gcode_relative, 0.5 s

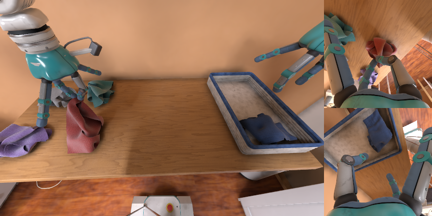R 377 -300 191, 1 0 -100, -35 94 0, 63, tips 0 -37 124, 98 0 107, 0 39 123, -98 0 107. L 387 225 141, 0 -1 -100, -24 -97 1, 0, tips 0 2 120, 98 0 107, 0 -11 123, -99 0 106. Base. Head 0 48. Camera 155 0 354, 67 0 -74, 0 -100 0

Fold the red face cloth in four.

T1 G91 G1 X0.0 Y0.0 Z0.0 A0.0 B0.0 C0.0 S62.7
T2 G91 G1 X2.2 Y-18.7 Z53.2 A0.0 B0.4 C17.5 S0.0
